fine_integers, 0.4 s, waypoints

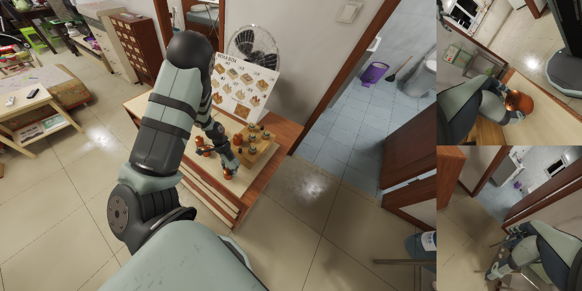R 345 -460 287, 1 0 -100, 100 -4 1, 81, tips 13 -10 103, 18 89 104, 3 90 105, -11 90 102. L 358 221 50, 1 0 -100, 5 100 1, 26, tips 13 -12 104, 12 -66 105, 5 -36 62, -8 -34 55. Base. Head 43 52. Camera 109 51 616, 45 42 -79, 68 -73 0
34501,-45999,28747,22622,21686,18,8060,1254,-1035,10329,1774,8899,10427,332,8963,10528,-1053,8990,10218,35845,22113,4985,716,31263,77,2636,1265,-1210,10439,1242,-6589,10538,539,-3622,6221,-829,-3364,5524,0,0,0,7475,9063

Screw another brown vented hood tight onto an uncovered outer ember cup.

34522,-45972,28751,22628,21692,29,8060,1251,-1032,10330,1776,8897,10428,329,8961,10529,-1056,8988,10219,37067,22096,9138,-285,31286,82,1067,1313,-1942,10348,1330,-5915,10450,540,-3625,5839,-830,-3366,5186,0,5,1,7471,9065
